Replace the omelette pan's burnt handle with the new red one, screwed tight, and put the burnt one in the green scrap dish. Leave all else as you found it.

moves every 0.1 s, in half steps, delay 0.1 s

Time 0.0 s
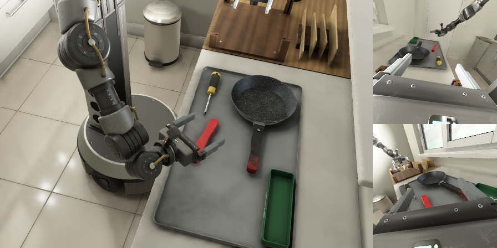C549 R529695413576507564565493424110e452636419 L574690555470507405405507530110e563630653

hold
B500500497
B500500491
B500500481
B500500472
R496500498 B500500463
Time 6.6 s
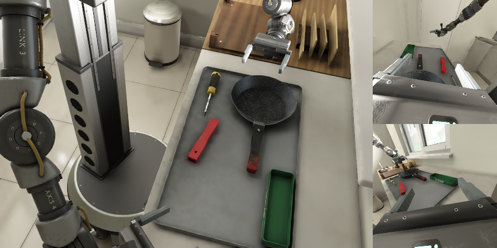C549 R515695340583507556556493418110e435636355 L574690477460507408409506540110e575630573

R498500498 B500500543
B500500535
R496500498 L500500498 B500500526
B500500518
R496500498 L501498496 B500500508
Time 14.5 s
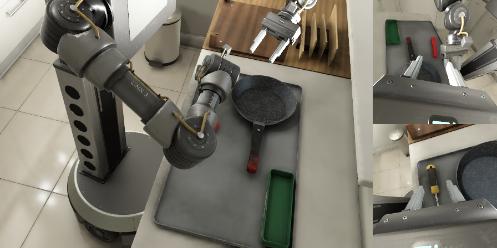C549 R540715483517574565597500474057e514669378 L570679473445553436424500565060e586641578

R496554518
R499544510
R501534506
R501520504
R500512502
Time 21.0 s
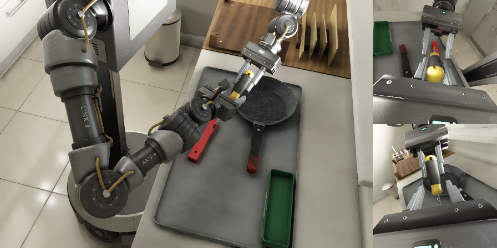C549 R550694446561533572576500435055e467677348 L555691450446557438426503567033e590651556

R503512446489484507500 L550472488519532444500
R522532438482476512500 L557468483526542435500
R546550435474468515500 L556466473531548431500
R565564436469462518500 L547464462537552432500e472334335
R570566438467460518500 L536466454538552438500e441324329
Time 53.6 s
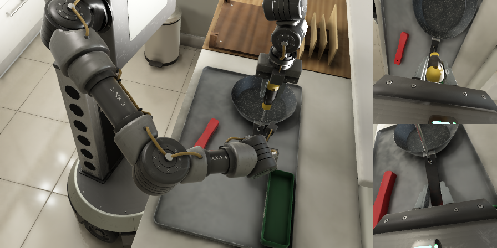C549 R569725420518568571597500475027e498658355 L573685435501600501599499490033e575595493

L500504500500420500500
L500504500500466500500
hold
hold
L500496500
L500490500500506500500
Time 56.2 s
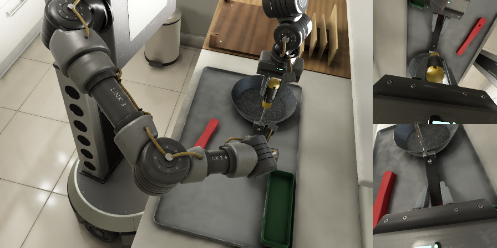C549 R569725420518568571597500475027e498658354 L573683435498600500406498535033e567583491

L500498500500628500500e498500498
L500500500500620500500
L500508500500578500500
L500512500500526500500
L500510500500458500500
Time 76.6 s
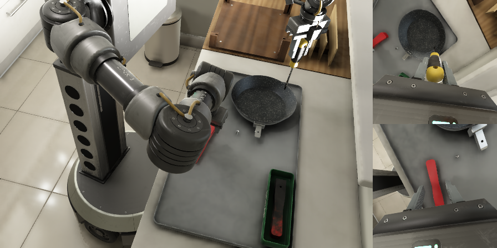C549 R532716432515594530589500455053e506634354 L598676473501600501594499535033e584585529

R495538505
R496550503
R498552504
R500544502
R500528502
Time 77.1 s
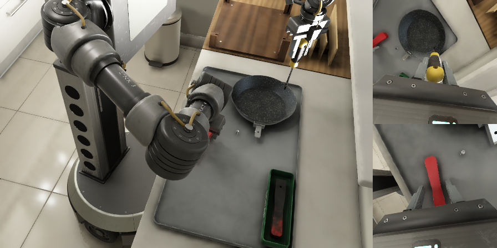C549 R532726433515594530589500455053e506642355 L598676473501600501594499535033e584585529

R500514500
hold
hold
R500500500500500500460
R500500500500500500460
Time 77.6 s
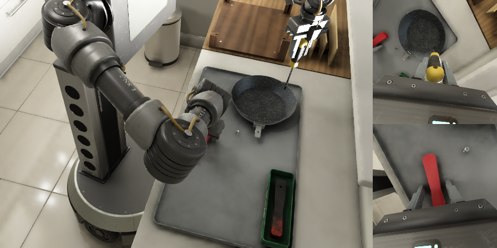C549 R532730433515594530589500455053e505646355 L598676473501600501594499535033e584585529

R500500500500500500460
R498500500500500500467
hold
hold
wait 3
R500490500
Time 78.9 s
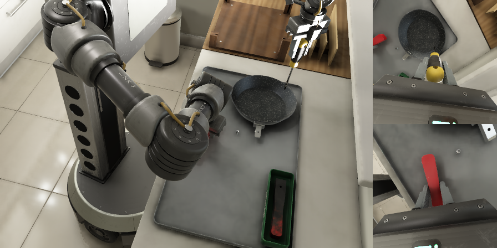C549 R533724432519594529584500446027e506642355 L598676473501600501594499535033e584585529

R529484475500562500500e513474508
R534492472500572500500
R534498468500574500500
R534498468500574500500
R532498468498576500500
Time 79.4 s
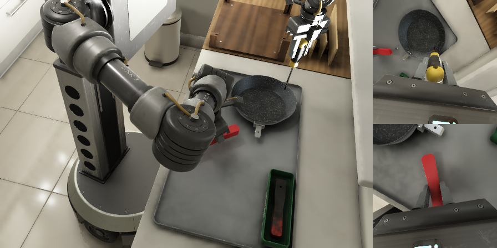C549 R541721425531594514541500409027e509637357 L598676473501600501594499535033e584585529

R530500468498576500500
R530500470498576500500e547466546
R530498470500576500500e546452554
R530498468500576500500e543448556
R528498467500576500500e540456553
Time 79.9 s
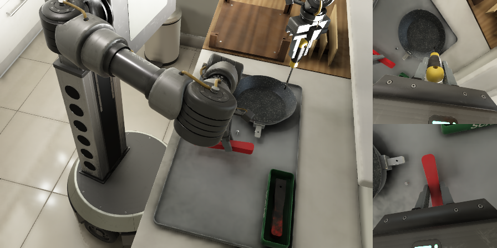C549 R549721417533594492477500403027e519630367 L598676473501600501594499535033e584585529

R526498467500576500500e535458555
R526498469500576500500e528464550
R526498469500576500500e524480545
R526498471500576500500e521478543
R524498473500574500500e519486541
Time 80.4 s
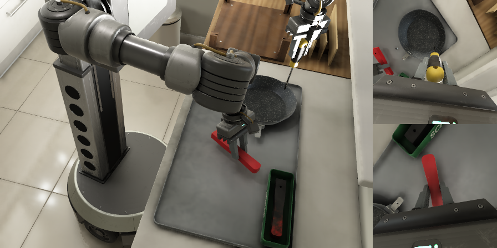C549 R556721409521594473421500438027e527621379 L598676473501600501594499535033e584585529

R524498473500574500500e516496534
R524498473500576500500e516494536
R524500473500574500500e514498534
R523504481500564500500e512508530
R518510488500554500500e512510532
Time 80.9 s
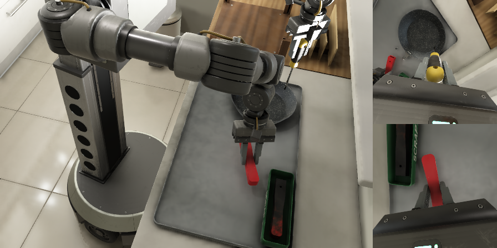C549 R562721402500594466400500499027e531619388 L598676473501600501594499535033e584585529

R514516498498538500500e512512530
R510520503498526498500e509520523
R505518507500512498500
R501516506
R501506504500500500500
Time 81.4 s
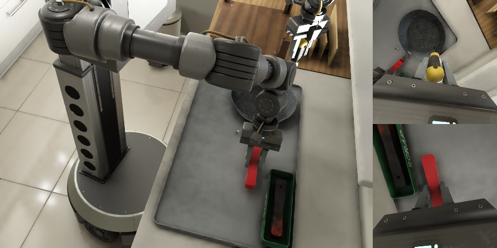C549 R565725402492594467403500524027e533623395 L598676473501600501594499535033e584585529

hold
R500500502
hold
R500500500
hold
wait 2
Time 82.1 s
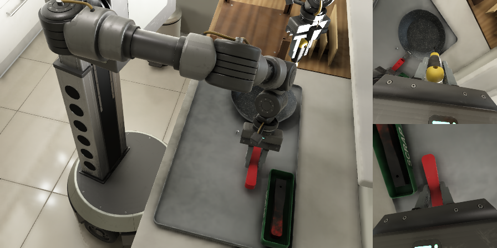C549 R565726402492594467403500524027e533624395 L598676473501600501594499535033e584585529

R498500502
R498500504500502500500
R497500508
R498498514500504500500
R500498518
R503498521
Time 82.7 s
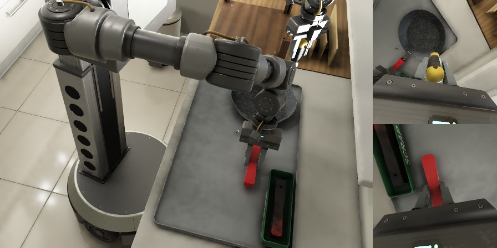C549 R565726404491594467404500526027e534624396 L598676473501600501594499535033e584585529

R505500525
R508500529
R510500534
R510498535
R508498533
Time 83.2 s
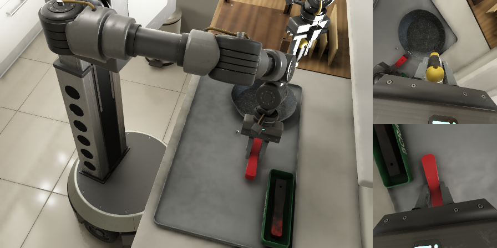C549 R566726411491594467404500526027e535625402 L598676473501600501594499535033e584585529

R507498527
R504500517
R503500508
hold
R500498502
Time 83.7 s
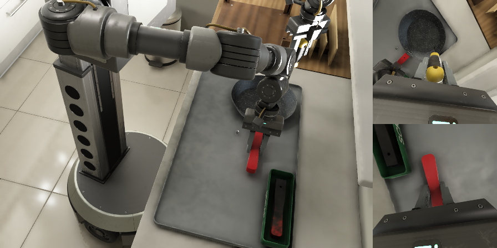C549 R568726416491594467403500526027e536626407 L598676473501600501594499535033e584585529

hold
hold
R500500502502500500513
hold
hold
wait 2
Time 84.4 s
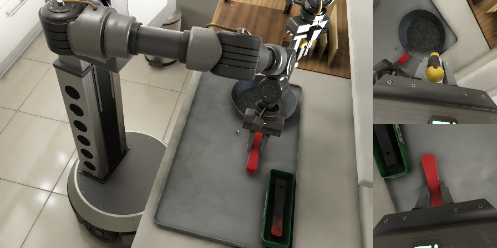C549 R568726416491594467403500526027e536626407 L598676473501600501594499535033e584585529

hold
hold
hold
R500492498
R500482500498498500500
R500472500498490500500
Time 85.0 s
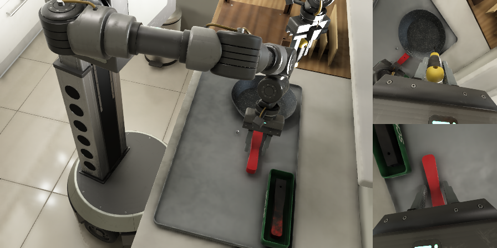C549 R568725416491594467403500526040e536626407 L598676473501600501594499535033e584585529

R499466504496474499500
R498470504494454501486e499458506
R499482506490434501500
R499492508490422499500
R498498512490416497500
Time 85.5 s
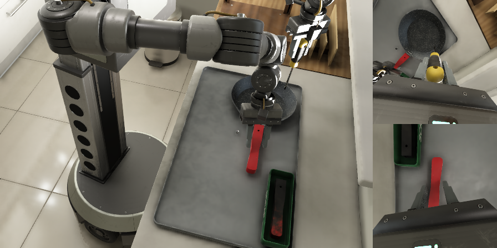C549 R568719417504592461401500489031e536618407 L598676473501600501594499535033e584585529

R500498512489416495500e495488479
R500500512489416495500e494498471
R500500514491416493500e490502454
R500498516493416491500e487506444
R499498520495416491500e481508429
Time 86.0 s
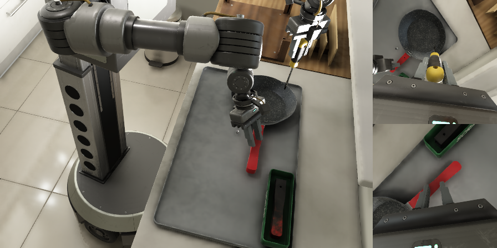C549 R568719420537588468434500425026e535615402 L598676473501600501594499535033e584585529

R497500520495416489500e470524405
R497500520498418488500e459530390
R495500522500418488500e446526382
R495498522502418488500
R493498521502418488500
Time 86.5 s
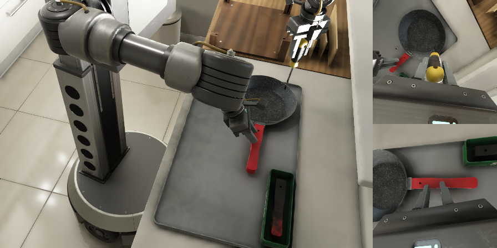C549 R567719426556583500501500400026e526619379 L598676473501600501594499535033e584585529

R491498523503416488500e419548391
R489498525505414489500e419556405
R489498525509414489500e429554426
R485498524511414491500e453532456
R483500524511416491500e478516481
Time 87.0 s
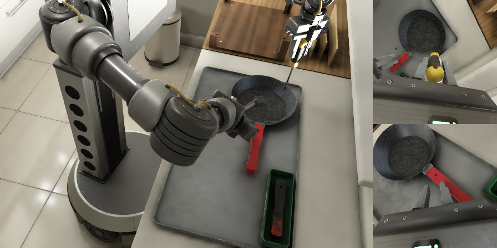C549 R565719432548577543567500426026e508630356 L598676472501600501594499535033e584585529

R481502524511422493500e502504502
R479512524509436495500e514506514
R477526525506454499500e523514523
R479532524504474501500
R486526518
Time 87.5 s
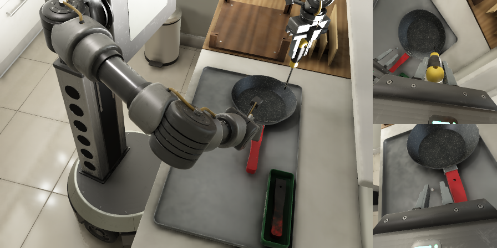C549 R560722438520571567596500471026e508633356 L598676473501600501594499535033e584585529

R491518511
R495510505
hold
hold
hold
hold
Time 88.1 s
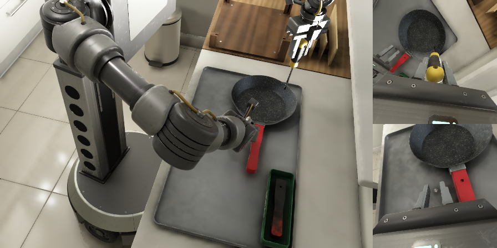C549 R558725440518571568596500474026e510636358 L598676473501600501594499535033e584585529

R500504500
R498508500
R498512500
R498510500
R500506500
hold
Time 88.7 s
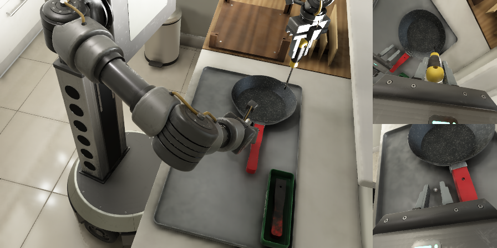C549 R558727440518571568596500474026e510638358 L598676473501600501594499535033e584585529

hold
R498500500500500498474
hold
hold
hold
hold
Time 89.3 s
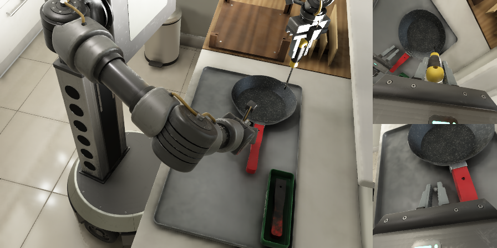C549 R558728440519571568596500474009e509638358 L598676473501600501594499535033e584585529

hold
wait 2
R500490500
R502478500
R506460501
R512450500
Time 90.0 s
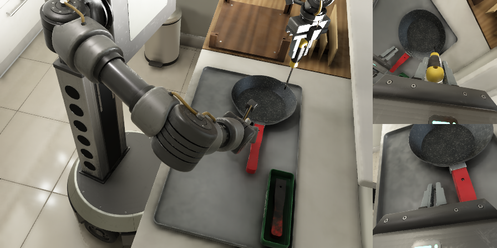C549 R558726440519571568596500474008e509637357 L598676473501600501594499535033e584585529

R525452495
R539462493
R554478491
R560490489
R552502490
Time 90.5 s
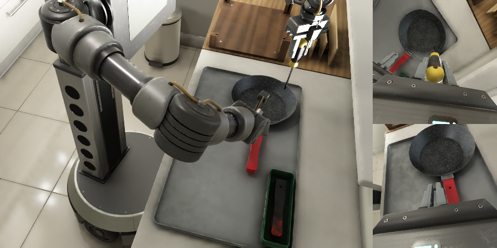C549 R565716438519571568596500474008e511630358 L598676473501600501594499535033e584585529

R535508494
R519512496
R506512499
R500512500
R500512500
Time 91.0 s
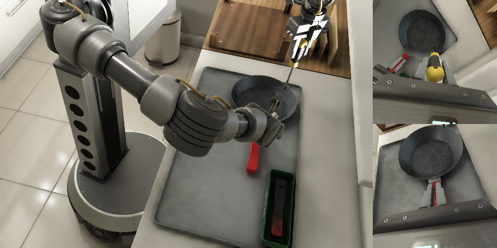C549 R573718437519571568596500474008e514632362 L598676473501600501594499535033e584585529

R500510500
R500508500
R498506500
R498506500
hold
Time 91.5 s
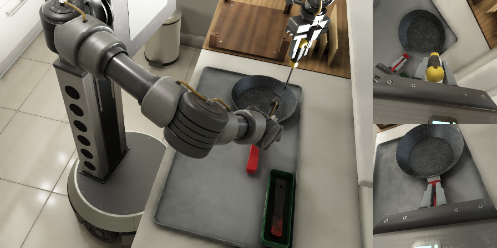C549 R573720437519571568596500474008e515634362 L598676473501600501594499535033e584585529

hold
hold
R500498500500500500514
hold
hold
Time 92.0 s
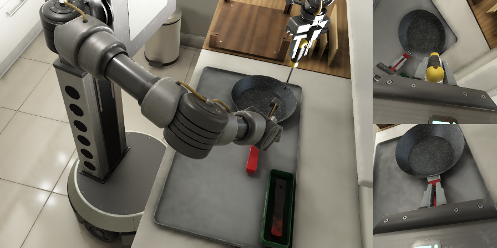C549 R573721437519571568596500474008e514634362 L598676473501600501594499535033e584585529

hold
R500498500 L498498498
R500492498 L493498491500498500500
R497484492 L486500480500494500500
R493476477 L475500463500490500500
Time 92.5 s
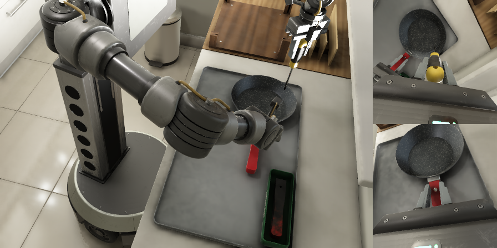C549 R574719437519571568596500474022e514634362 L597676472501600501593499536033e584585528

R487474458502500500528 L465498445500486500500
R483478439504500501500 L458498434500484500500e485498442
R481486429506498499500 L454500432500482500500
R483492441 L454500432500482498500
R489496460 L456500434500482500500
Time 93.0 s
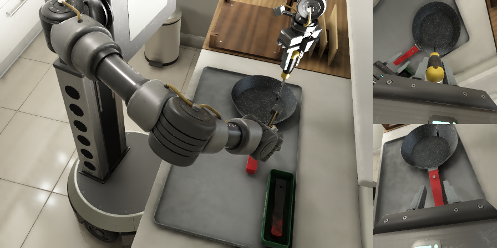C549 R570715424519569570597500474049e508630355 L588676457501600502587499548033e582586516

R494498481e491492493 L456498432498482500500
R497500492e498494498 L458498434498482500500
Re502496500 L458500436498484500500
L461500441500484500500
L470498454500488500500
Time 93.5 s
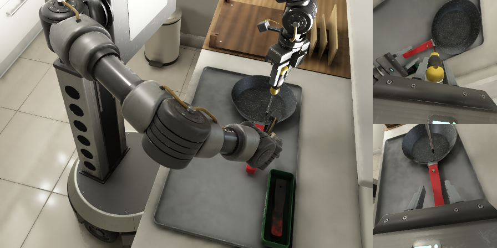C549 R569714420519569570597500474050e505628353 L577676441501600501579499561033e576588500

L479498471500492500500
L490500487
hold
hold
L500498500
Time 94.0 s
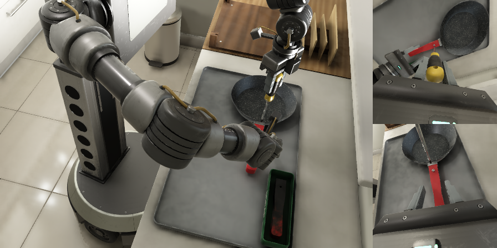C549 R569714420519569570597500474050e505628353 L573676435500600502576499565033e573589494

hold
R500498500
hold
hold
R500500500
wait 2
R500502500
hold
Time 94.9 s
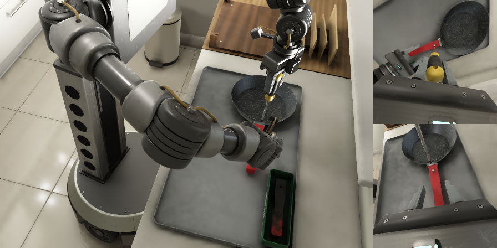C549 R569714420519568570597500474050e505628353 L573676435500600502576499565033e573589494

hold
hold
R500508500 L500504500
R500518500 L500510500
R498532500 L500518500
R498542500 L500522500
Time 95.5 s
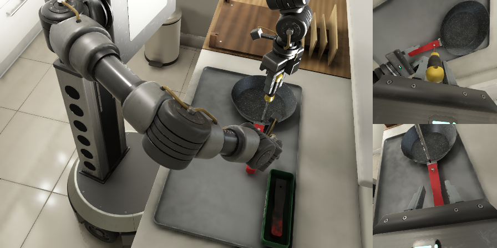C549 R569716420519569570597500474050e505630353 L573677435501600501576499565033e573590493

R498542500 L498520500
R500536500 L498512500
R500522500e498526502 L500506500
R500512500e492524497 L500502500
Re494512497
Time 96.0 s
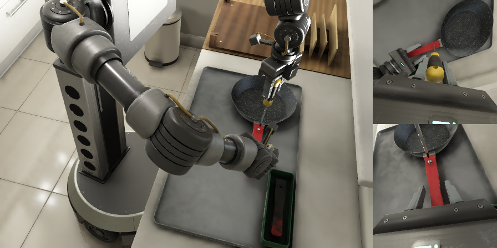C549 R569725420519568571597500474050e506637354 L573681435500600502576499565033e574593493

hold
hold
R500500500500500500460
R500500500502500500460
R500500500500500500460
